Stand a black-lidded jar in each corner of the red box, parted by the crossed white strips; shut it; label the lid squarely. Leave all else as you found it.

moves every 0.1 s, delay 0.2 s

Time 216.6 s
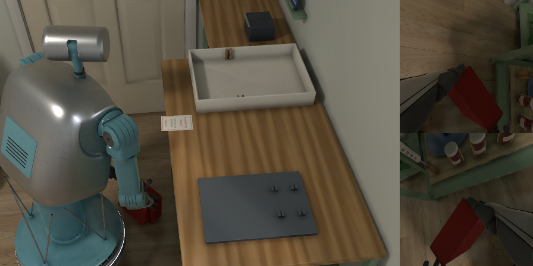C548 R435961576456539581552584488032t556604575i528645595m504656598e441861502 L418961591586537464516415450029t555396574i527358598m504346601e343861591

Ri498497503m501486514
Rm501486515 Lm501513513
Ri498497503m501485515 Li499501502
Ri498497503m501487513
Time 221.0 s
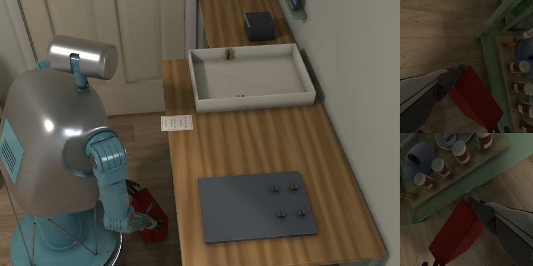C548 R445961548478539589548584475031t556604575i526643596m504655601e432861474 L432961567574537444503415448029t555396574i527357597m504347602e361861586

B497498484
Lm499518515 B497499485
Ri500500501m499483515 B497499485
Rm499482516 B497498486
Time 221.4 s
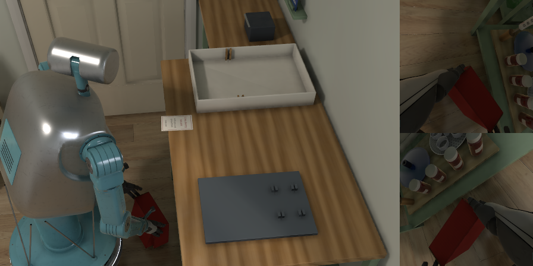C548 R446961542483539590547584473030t556604575i527643597m504655601e430861469 L435961562571537440500415448029t555396574i527357597m505347602e364861584

Ri501500500 B497498488
Ri500499500m500482516 Lm500518516 B498499490
Ri500498502 B499500493
Ri499501499 B499500495
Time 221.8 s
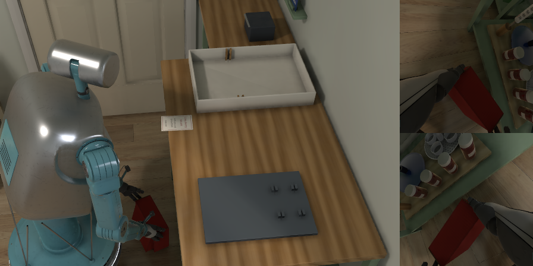C548 R447961537486539591545584471030t556604575i527643598m504654601e428861466 L436961558569537437498415447029t555396574i527357597m504347602e366861583

Ri499502497 B499499497
Rm499483515
Ri500501497 B500500498
B500500496
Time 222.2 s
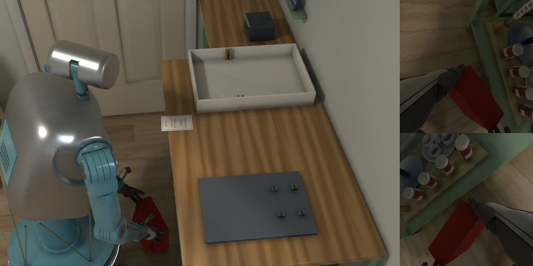C548 R447961536488539591545584470029t556604575i527643598m505653602e427861465 L436961556568537436497415447029t555396574i527357597m505346601e366861583

Ri500502496 B499499493
Ri500502496 B498499491
Ri500502495 B498499489
Lm499519517 B497499488
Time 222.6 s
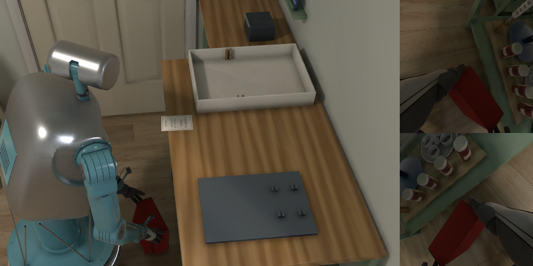C548 R448961534489539591544584469029t556604575i527642598m505653602e426861463 L437961554566537435496415447029t555396574i527357597m505346601e368861582

Ri500500498 B497498486
Ri500500501m499484515 B497498485
Ri500498504 B497498484
Ri500499502 B497498483
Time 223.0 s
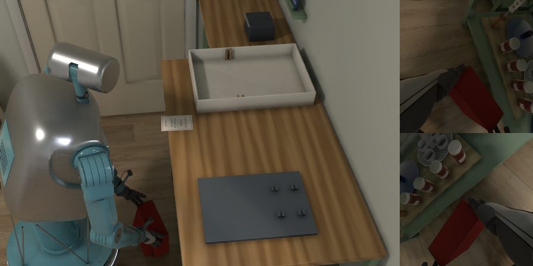C548 R448961529493539592543584467030t556604575i527644595m505653602e423861459 L438961550564537433494415448029t555396574i527357597m504347602e370861580

B497498483
B497498483
Rm498482516 B497499484
B497499484
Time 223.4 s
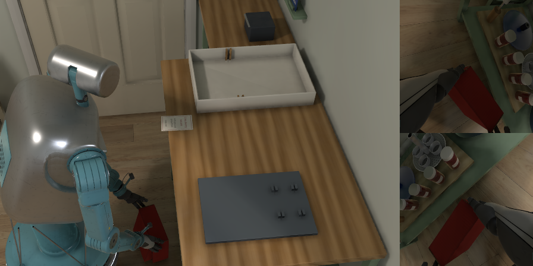C548 R448961524497539592542584465030t556604575i527643597m505654601e420861454 L440961545561537430492415448029t555396574i527357597m504347602e373861578

Rm498482517 B497498485
B497498487
Rm499482516 B498499489
Rm499482516 B498499491
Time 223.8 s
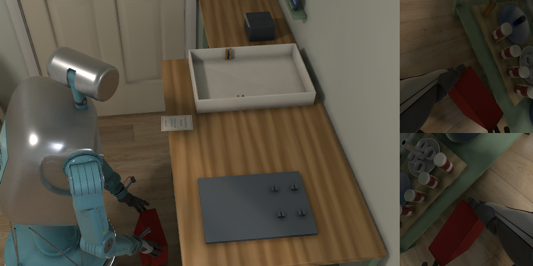C548 R448961518502539592540584464030t556604575i527643597m504654601e417861451 L440961540557537427489415448029t555396574i527357597m504347602e376861576

B499499493
Rm500482516 Lm500518517 B499499495
hold
B500500499
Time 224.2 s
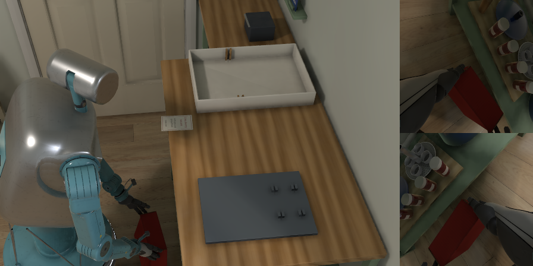C548 R448961515504539592539584462030t556604575i527643597m504653602e415861449 L441961537555537426488415449029t555396574i527357597m504347602e377861575

Lm499517516 B499500497
B499500495
B499499493
Lm499517516 B498499491
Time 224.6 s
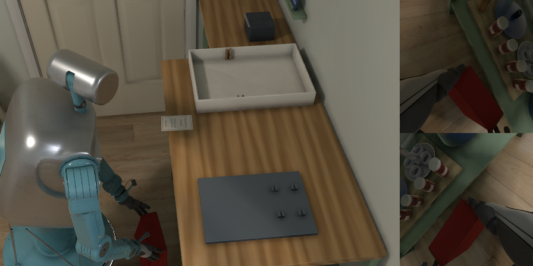C548 R448961514505539592539584462030t556604575i527643597m505653602e415861448 L441961536555537425488415449030t555396574i527357597m504346602e377861575

B497499488
Rm499482515 B497499486
Lm500517515 B498498485
B497498485
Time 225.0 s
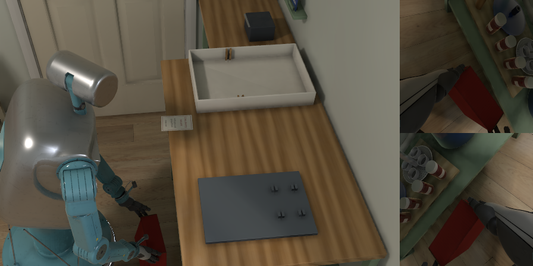C548 R447961511507539592538584461030t556604575i527643597m505653602e412861445 L441961533552537423486415449030t555396574i527357597m504346601e379861574

B497498484
Lm499519516 B497498483
Rm498482515 B497498483
B497498484
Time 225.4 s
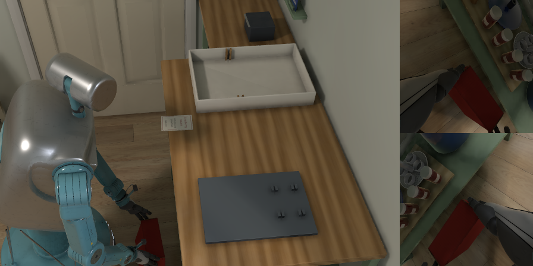C548 R447961505512539591536584459029t556604575i527643597m505653602e408861441 L442961528549537421484415450029t555396574i527357597m505346601e382861571

Lm499519516 B497498485
Rm499483515 Lm499519517 B497499485
B497499487
Lm500519517 B498499489
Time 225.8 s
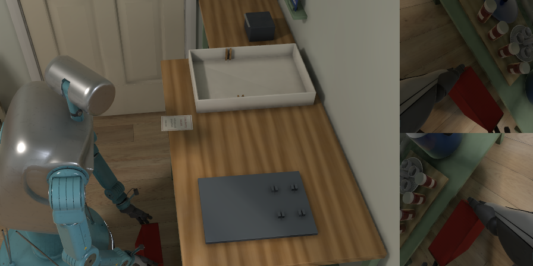C548 R446961499517539590533584457029t556604575i527643597m504653602e404861438 L442961522544537419481415451029t555396574i527357597m504347602e384861569

Rm499482516 B498499491
B499499493
B499499496
hold
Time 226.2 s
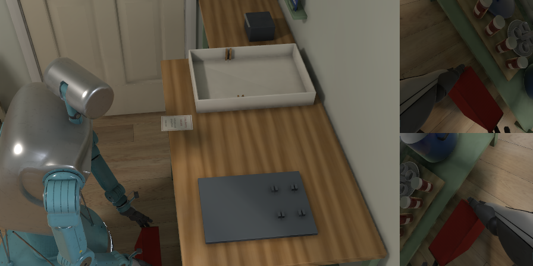C548 R445961496519539590532584456030t556604575i527643597m504653602e402861436 L442961519542537417480415451029t555396574i527357597m505347602e385861567

Rm500482517
hold
hold
Rm499482516 Lm499518516
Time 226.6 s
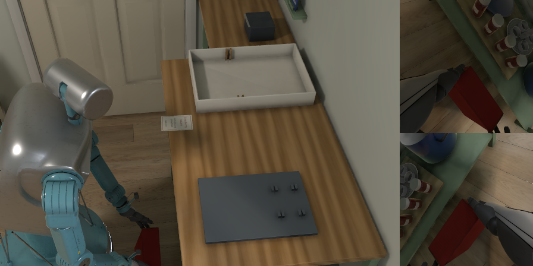C548 R445961496519539590532584456030t556604575i527643597m504654602e402861436 L442961518542537417480415452029t555396574i527357597m505347602e385861567

Rm499483516
hold
hold
Rm499483515
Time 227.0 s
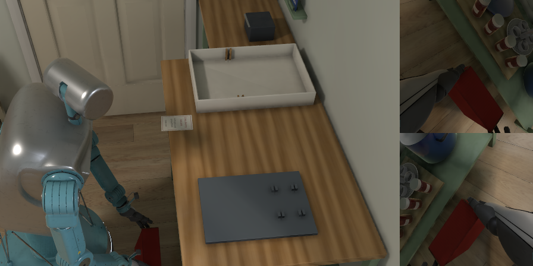C548 R445961496519539590532584456030t556604575i527643597m505654602e402861436 L442961518542537417480415452029t555396574i527357597m504347602e385861567

Rm498484515
Rm498483515
R500495510m498482516 L503494491
R500494510m499482516
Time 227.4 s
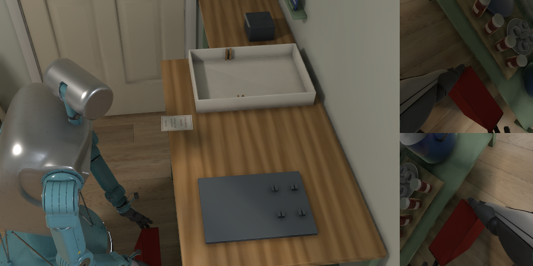C548 R445961496520539590532584456030t556604575i527643597m504654601e402861436 L442961518542537417480415452029t555396574i527357597m504347602e385861567

R500492510 L502492491
R500491510m499482516 L502491491
R499490510 L502489491
R499489509 L502488490
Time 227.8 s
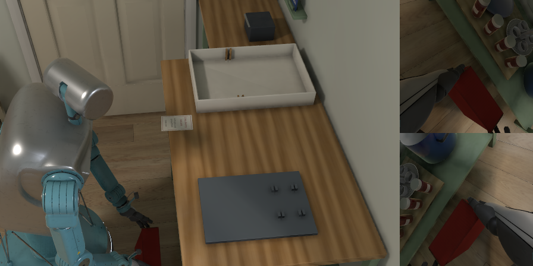C548 R445960496520539590532584456030t556604575i527643597m504654602e401861434 L442960519542537417479415452029t555396574i527357597m504347602e384861568

R500487509 L502487490
R500487509 L502486490
R500486510 L502486491
R500486510 L503486491
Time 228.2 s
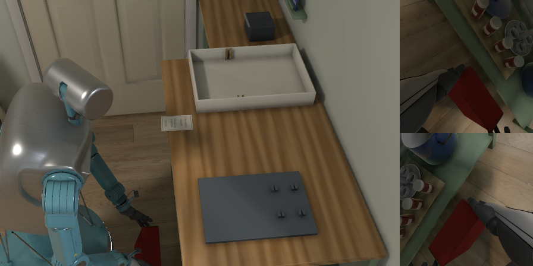C548 R445957496520539590532584456030t556604575i527643597m504654602e398861431 L442957519542537417480415451029t555396574i527357597m504347602e380861570

R499486510m500482516 L502486491
R500485509 L502485490
R500483509 L502482490
R500481510 L502480491
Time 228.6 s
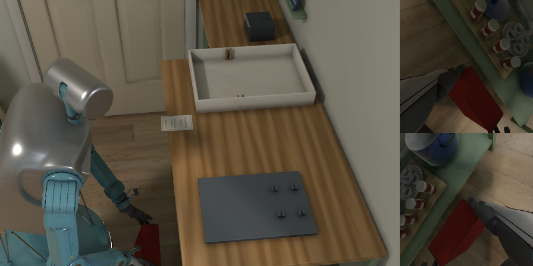C548 R445953496520539590532584456030t556604575i527643597m505654602e395860429 L442953519542537417479415451029t555396574i527357597m504347602e376860572

R499479510m499481516 L502478491
R499477510 L501477491
R500475509m498481516 L502474491m499519517
R500474509 L502473491
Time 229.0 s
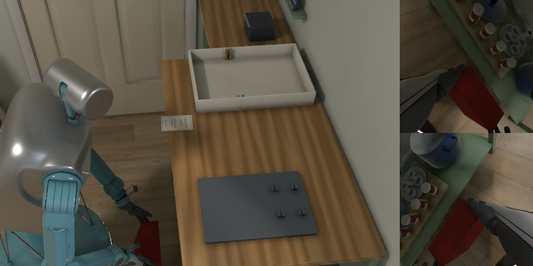C548 R445947496520540590532584456030t556604575i527643597m505653602e390858425 L442946518542537417480415451029t555396574i527357597m504346602e371859574

R499473509m498482515 L502472491
R499473510e498496487 L502472491
R499473509 L502472491
R500473509m499481516 L501473491e495496510
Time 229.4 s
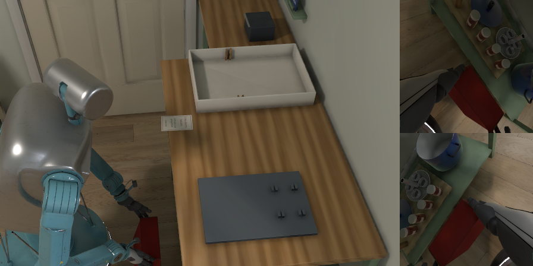C548 R445936496520540590532584456030t556604575i527643597m504653602e387856421 L442936518542538417479415451029t555396574i527357597m504346601e365857577

R500472509 L501473491m500520517e496496510
R499473509m499481517 L501473491e496496509
R499475509 L502474491
R499477509 L502476492m499520517
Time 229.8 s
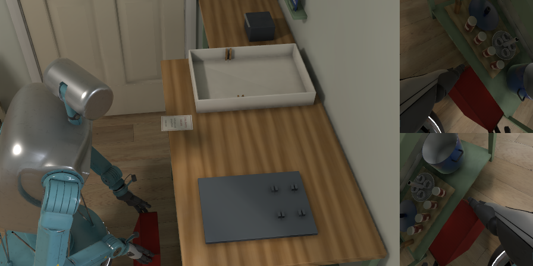C548 R446928496520540590532584456030t556604575i527643597m504653602e384854417 L442928518542538417479415451029t555396574i527357597m504346601e362855580

R499480509 L501480492
R499484509 L501483492
R499488508 L502487491
R499491508 L501491491
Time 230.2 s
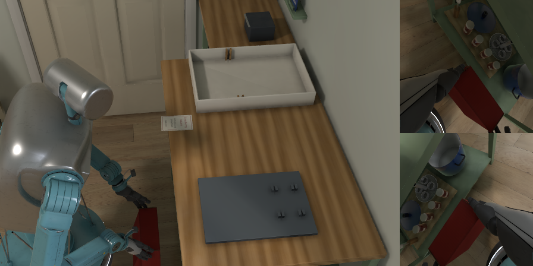C548 R446920496520540590532584456030t556604575i527643597m505654601e383853415 L442919518542538417479415451029t555396574i527357597m504346602e360853581

L501493491m499520518
Rm498480518 L501495492
hold
hold
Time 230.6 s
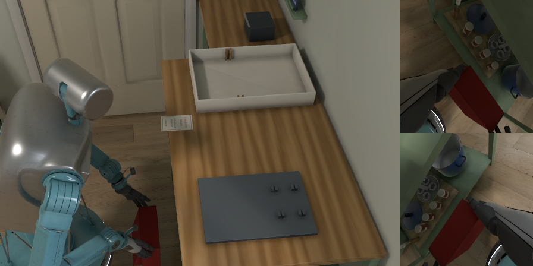C548 R446919496520540590532584456030t556604575i527643597m505654601e382853414 L442918518542538417479415451030t555396574i527357597m504346601e359853581

Rm498479519
R499493509e496499506 L502493492e497498494
R500486509e482493518 L503485492496501498500m500521519e488492478
R500477509e473486528 L502476491e482484467
